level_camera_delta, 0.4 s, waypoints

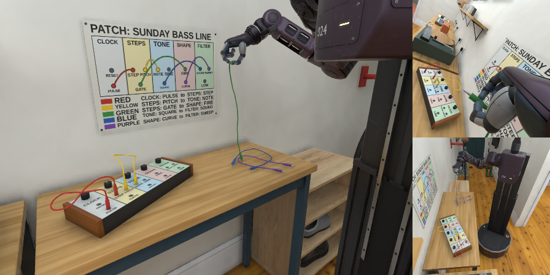R 77 -15 812, -30 94 -15, -94 -31 -9, 0, tips 16 29 91, 16 46 92, 6 38 53, -9 36 47, -18 35 43. Base. Camera 378, 0 28 96, 100 2 0

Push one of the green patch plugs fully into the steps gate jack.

R507475521495508517499t501506497i501494497m500500500r501499500l500500500 B500500500
